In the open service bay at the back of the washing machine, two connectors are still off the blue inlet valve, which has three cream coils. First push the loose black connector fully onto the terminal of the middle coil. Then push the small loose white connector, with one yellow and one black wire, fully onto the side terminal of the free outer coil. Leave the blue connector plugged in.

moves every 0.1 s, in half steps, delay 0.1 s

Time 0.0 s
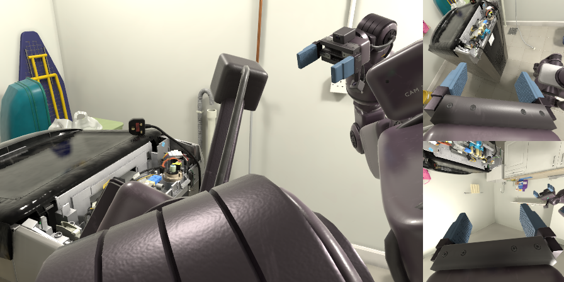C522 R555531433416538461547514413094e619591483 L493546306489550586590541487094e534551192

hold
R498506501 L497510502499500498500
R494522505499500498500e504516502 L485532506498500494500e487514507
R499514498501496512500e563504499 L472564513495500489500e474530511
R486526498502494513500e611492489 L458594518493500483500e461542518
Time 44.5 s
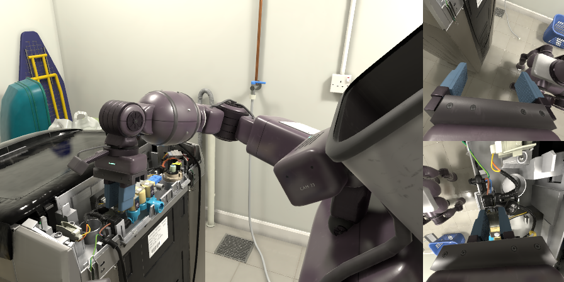C522 R451597398491597479409501541021e511576469 L476601313510563577598506483094e513575201

R500500500500500500504
hold
hold
R497494500
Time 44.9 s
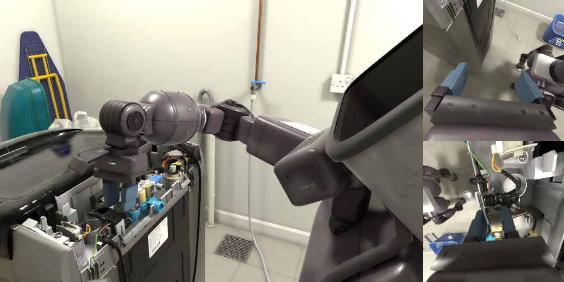C522 R451597398491597479409501541031e511575469 L476601313509563577598506483094e513575201

R496480498
R499462498500502500525
R504446499502502503500
R511436502509504509500
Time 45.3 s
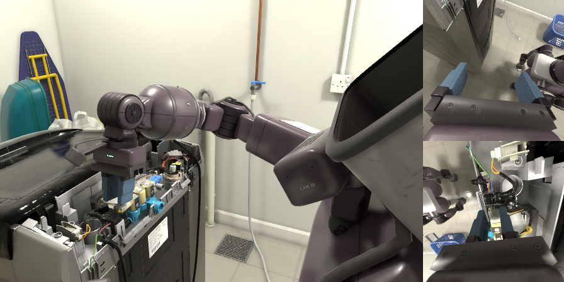C522 R451590398490597479409500542025e511572468 L476601313510563577598506483094e513575201

R521432505516506518500
R529432506517506524500e523446508
R530436508519506526500
R526444509516506523500
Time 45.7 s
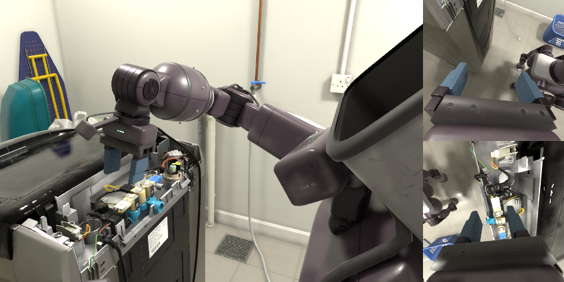C522 R455577399477597489412484544050e513565469 L476601313510563577598506483094e513575201

R519460506514506517500
R511476505508504511500
R506488501
hold
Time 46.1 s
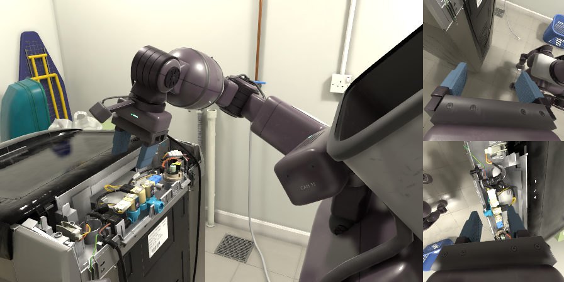C522 R459570400466594499416470546050e516558470 L476601313510563577598506483094e513575201

hold
hold
hold
hold
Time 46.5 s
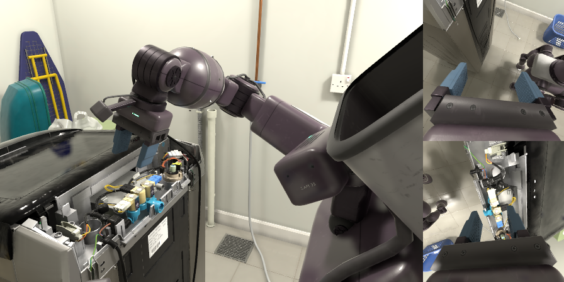C522 R459570400466594498416470546050e516558470 L476601313510563577598506483094e513575201

hold
hold
hold
hold
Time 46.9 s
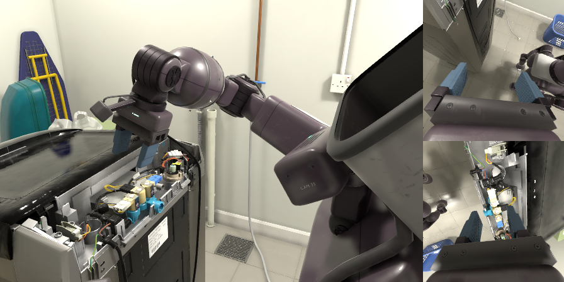C522 R459570400466594498416470546050e516558470 L476601313510563577598506483094e513575201

hold
hold
hold
hold
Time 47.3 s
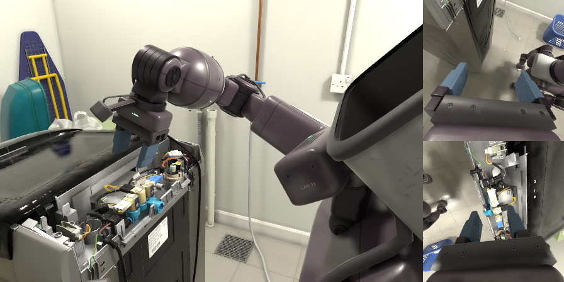C522 R459570400466594498416470546050e516558470 L476601313510563577598506483094e513575201

hold
hold
hold
hold
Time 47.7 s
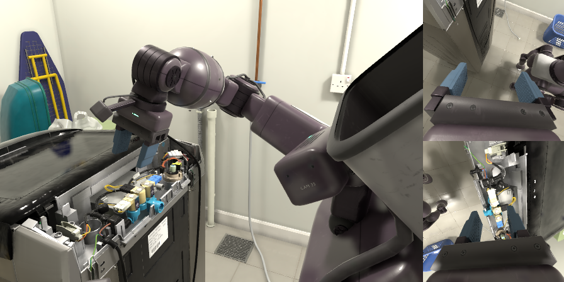C522 R459570400466594498416470546050e516558470 L476601313510563577598506483094e513575201

done
